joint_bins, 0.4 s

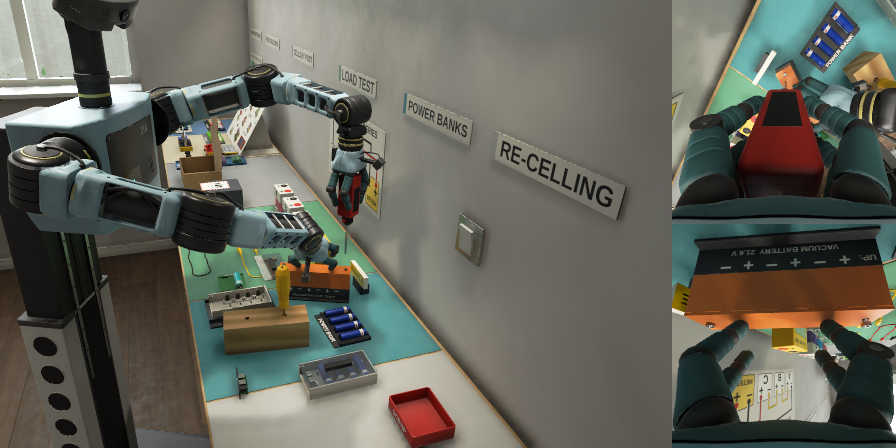R joints 78 3 -110 68 -60 27 44, 479 176 110, 3 71 -70, -100 3 0, 70, tips 19 -42 131, 19 44 131, -19 43 131, -19 -43 131. L joints 107 30 -107 74 -74 87 -77, 558 176 282, -1 2 -100, -48 -88 -2, 35, tips 19 25 130, 19 -26 131, -19 -24 131, -19 24 130. Torso joints 817. Base. Camera 630 -997 762, -8 90 -42, 99 10 3

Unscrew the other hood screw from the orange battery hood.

128 128 128 128 128 128 128 161 128 128 128 128 128 128 128 128 128 128 128 128 121 128 126 128 124 122 129 46 128 128 128 128 128 127 128 128 127 128 128 127 128 128 128 128
